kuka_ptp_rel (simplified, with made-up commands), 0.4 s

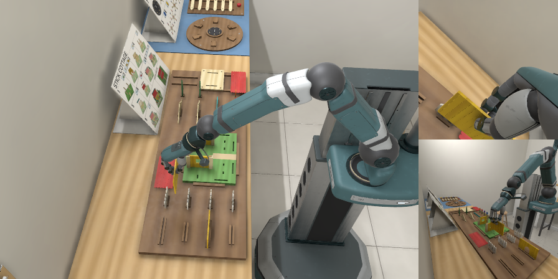R joints 89 34 95 13 0, 85 -634 187, 0 0 -100, 1 -100 0, 0, tips 15 38 124, 21 52 125, 4 53 125. Torso joints 629. Base. Camera 847 -473 1258, -65 -4 -76, -7 100 1

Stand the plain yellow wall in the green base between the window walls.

PTP_REL {A1 -0.10, A2 0.01, A3 0.00, A4 -0.01, A5 0.04}
SET_base({forward -98.8, left -0.3, turn_left 0.35})
